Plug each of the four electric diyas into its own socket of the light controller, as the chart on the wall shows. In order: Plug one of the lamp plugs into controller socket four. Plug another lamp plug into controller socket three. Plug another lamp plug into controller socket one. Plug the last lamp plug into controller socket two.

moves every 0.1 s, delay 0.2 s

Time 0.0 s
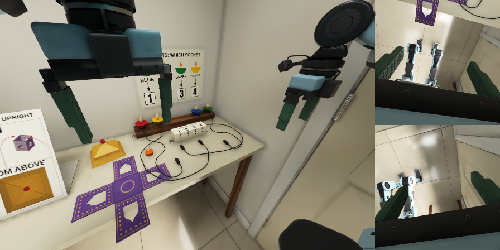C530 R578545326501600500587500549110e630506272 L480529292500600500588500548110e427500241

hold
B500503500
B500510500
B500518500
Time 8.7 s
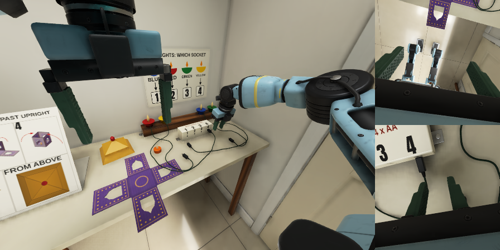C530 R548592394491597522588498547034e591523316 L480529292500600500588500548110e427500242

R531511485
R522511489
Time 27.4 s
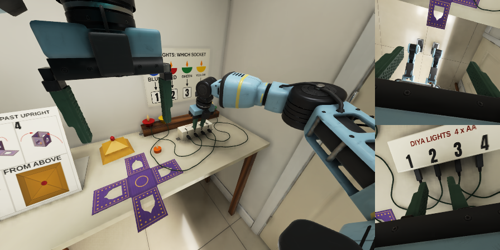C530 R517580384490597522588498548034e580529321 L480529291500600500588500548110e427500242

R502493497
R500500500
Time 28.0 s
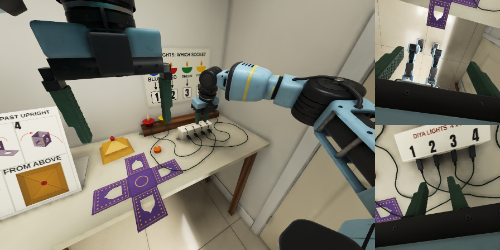C530 R518575381490597521588498548034e583527320 L480529291500600500588500548110e427500242

hold
hold
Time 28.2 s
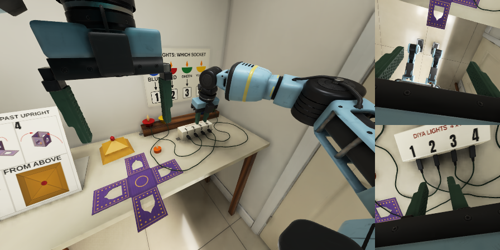C530 R518575381490597521588498548034e583527320 L480529291500600500588500548110e427500241

hold
hold
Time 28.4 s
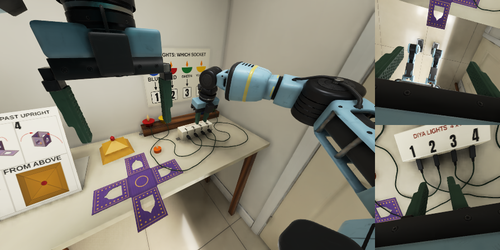C530 R518575381490597521588498548034e583527320 L480529291500600500588500548110e427500241

hold
hold
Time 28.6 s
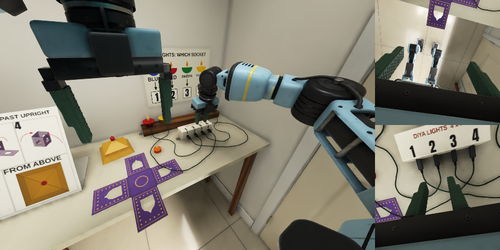C530 R518575381490597521588498548034e583527320 L480529291500600500588500548110e427500242

done
